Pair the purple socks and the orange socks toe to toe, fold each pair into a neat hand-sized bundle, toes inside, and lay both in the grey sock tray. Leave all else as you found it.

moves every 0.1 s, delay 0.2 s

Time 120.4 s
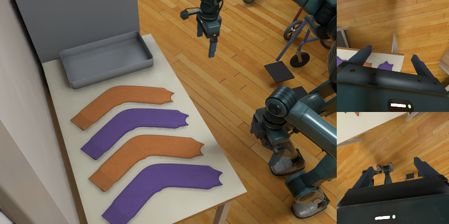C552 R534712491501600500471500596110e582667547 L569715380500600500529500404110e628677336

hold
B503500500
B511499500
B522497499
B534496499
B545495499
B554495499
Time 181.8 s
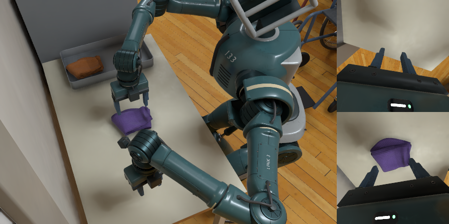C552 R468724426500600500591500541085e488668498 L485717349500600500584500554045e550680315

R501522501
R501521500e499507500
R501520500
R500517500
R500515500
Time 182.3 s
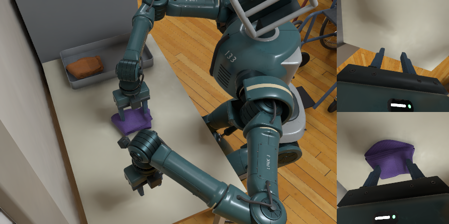C552 R469735426500600500591500542070e487673498 L485717349500600500584500554045e550680315

R500509500
R500504500
R500501500500500500497
R500501500500500500496
hold
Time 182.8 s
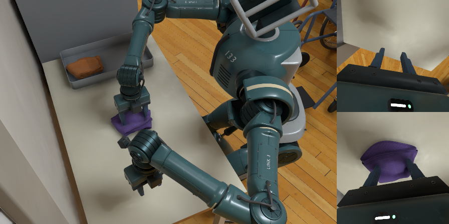C552 R469740426500600500591500542070e487676498 L486717349500600500584500554045e550680315

R500501500500500500503
hold
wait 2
R500503501500500499490
R500505500500500499490
R500505500500500500490
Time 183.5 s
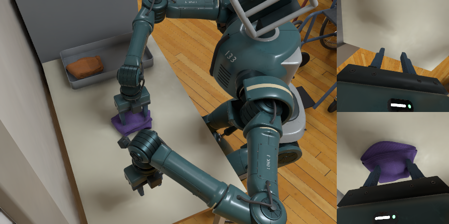C552 R469740426500600500591500542070e487676498 L486717349500600500584500554045e550680315

R500504500500500500490
R500503501500500500490
R500503501500500500490
R500503501500500500490
R500504500500500500490
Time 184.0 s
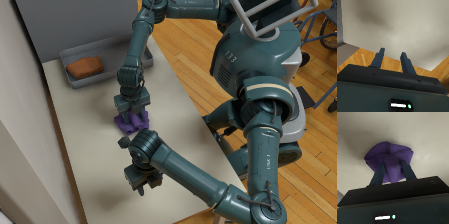C552 R469741426500600500591500542047e487676498 L486717349500600500584500554045e550680315

R500504500501500499490
R500504500501500499490
R500504501500500500490
R500502501500500500490
R500494501500500500490
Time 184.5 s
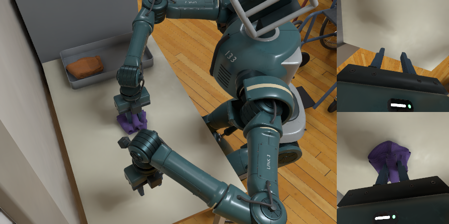C552 R469741426500600500591500542024e487676498 L486717349500600500584500554045e550680315

R500484500
R500470500500500500493
R500460502
R498456509
R496460519501501500504
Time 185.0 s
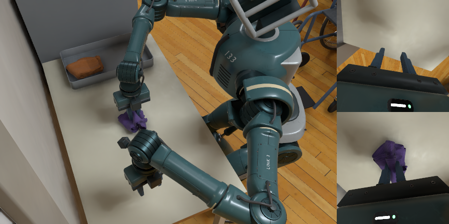C552 R469734426500600500591500542015e487673499 L485717349501600500584500554045e550680315

R493473535
R491487549
R490497558
R489501559
R489503558500501500500
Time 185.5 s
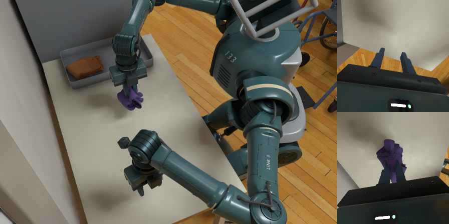C552 R467718436500600500591500541015e489665511 L486717349500600500584500554045e550680315

R489503558e514502547
R490503559
R490502558
R489503558501501499500
R489503558
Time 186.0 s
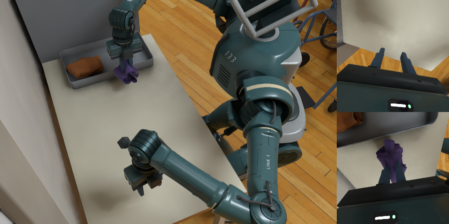C552 R461719470499600499592501540015e495667537 L485717349501600500584499554045e550680315

R489503557501501500500
R490502554
R492501544
R494501533e514499515
R496501518e507498507
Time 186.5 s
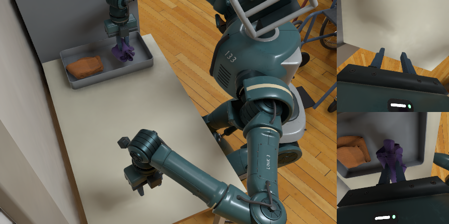C552 R456720500500600500592500539015e506671555 L485717349500600500584500554045e550680315

hold
hold
hold
hold
hold
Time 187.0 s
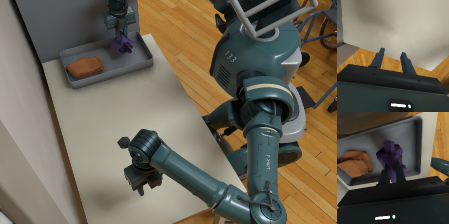C552 R454721509500600500592500539015e509671559 L485717349500600500584500554045e550680315

hold
R500509499
R500519499
R500527499
R500529499
R501527499
R501523500
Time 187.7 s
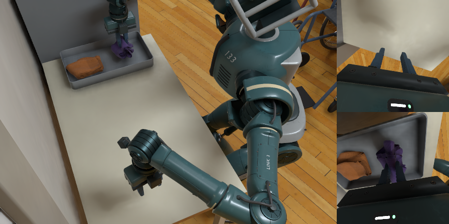C552 R454727508500600500592500539015e509674560 L485717349500600500584500554045e550680315

R500518500
R500515500
R500509500
R500504500
hold
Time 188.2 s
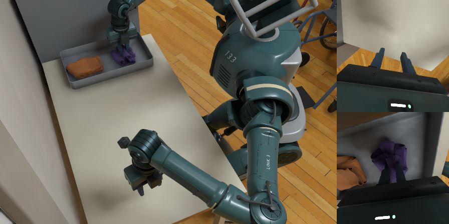C552 R455738508500600500592500539015e508678560 L485717349500600500584500554045e550680315

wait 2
R500503500499500500540
R500504500499500500540
R500504500500500500540
R500505500500500500540
R500505500500500499540
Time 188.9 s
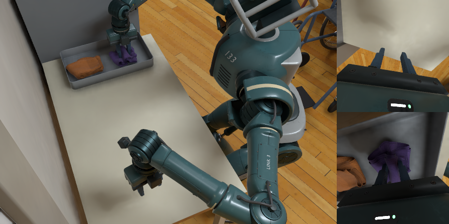C552 R454740508500600500592500539033e509679560 L486717349500600500584500554045e550680315

R501504501500500499539
hold
hold
hold
hold
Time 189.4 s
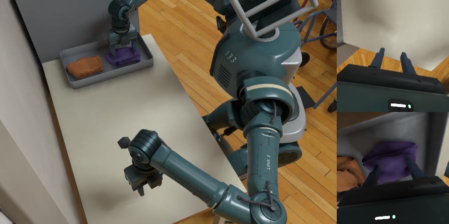C552 R454740508500600500592500539077e508679560 L486717349500600500584500554045e550680315

hold
R500502500
R501492500
R501479501
R500464501
R500455500e502478498
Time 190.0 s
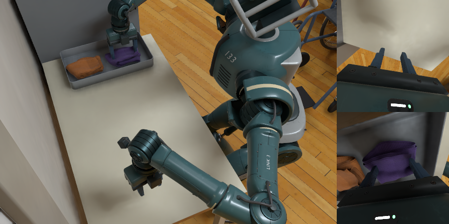C552 R455738508500600500592500539085e508679560 L485717349501600500584500554045e550680315

R500451500e501476496
R500453500e500479495
R500462500e499485495
R500473500e499490496
R500486500
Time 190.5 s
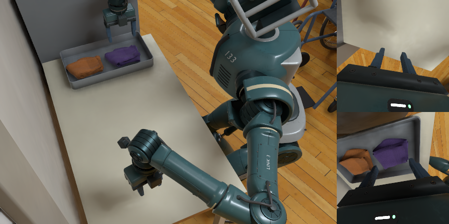C552 R454715508500600499592500539085e509669559 L485717349500600500584500554045e550680315

hold
R500500500
hold
hold
hold
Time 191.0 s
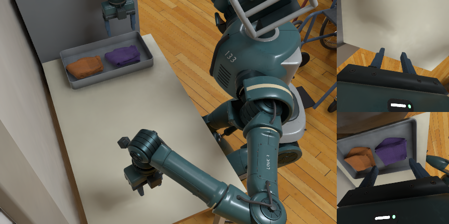C552 R455709508500600499592500539085e509666558 L485717349500600500584500554045e550680315

hold
hold
hold
hold
hold
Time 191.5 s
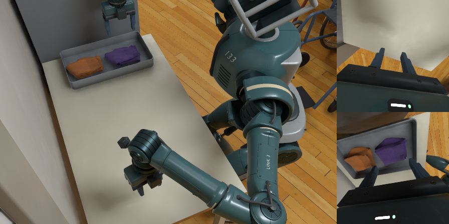C552 R454710508500600500592500539085e509666558 L485717349500600500584500554045e550680315

done
